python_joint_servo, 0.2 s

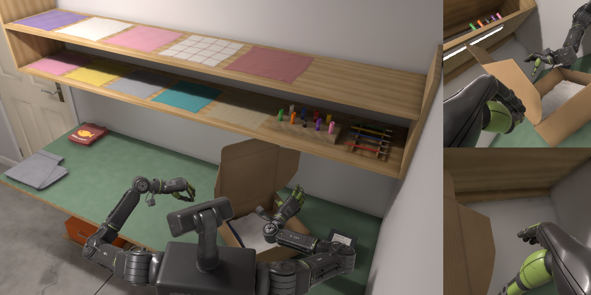R joints 62 50 -87 111 -34 -92 147, 592 -271 241, 97 0 -25, 17 -75 65, 96, tips 15 -12 123, 21 106 124, 4 106 126, -12 107 121, -28 104 102. L joints 43 49 -21 109 104 -64 -31, 466 141 285, 18 -51 -84, -30 79 -54, 0, tips 14 -42 123, 21 -51 125, 4 -51 125, -13 -51 122, -28 -53 110. Torso joints 439. Base. Camera -681 -119 1384, 81 9 -58, 11 -99 0
right.servo_j([1.079, 0.872, -1.515, 1.940, -0.601, -1.609, 2.573])
right.gripper.move(0.096)
right.move_thumb(0.015, -0.012, 0.123)
right.move_index(0.021, 0.106, 0.124)
right.move_middle(0.004, 0.106, 0.126)
right.move_ring(-0.012, 0.107, 0.121)
right.move_little(-0.028, 0.104, 0.102)
left.servo_j([0.751, 0.854, -0.375, 1.906, 1.815, -1.113, -0.538])
left.gripper.move(0.000)
left.move_thumb(0.014, -0.042, 0.123)
left.move_index(0.021, -0.051, 0.125)
left.move_middle(0.004, -0.051, 0.125)
left.move_ring(-0.013, -0.051, 0.122)
left.move_little(-0.028, -0.053, 0.110)
torso.move(0.439)
base.move(0.000, 0.000, 0.000)

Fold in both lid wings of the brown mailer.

right.servo_j([1.111, 0.873, -1.496, 1.885, -0.532, -1.519, 2.617])
right.move_thumb(0.015, -0.013, 0.124)
right.move_middle(0.004, 0.107, 0.126)
right.move_ring(-0.012, 0.107, 0.122)
right.move_little(-0.028, 0.105, 0.103)
left.servo_j([0.776, 0.822, -0.393, 1.880, 1.816, -1.122, -0.545])
left.move_thumb(0.014, -0.045, 0.123)
left.move_index(0.021, -0.049, 0.124)
left.move_ring(-0.013, -0.052, 0.122)
left.move_little(-0.028, -0.054, 0.110)
torso.move(0.438)
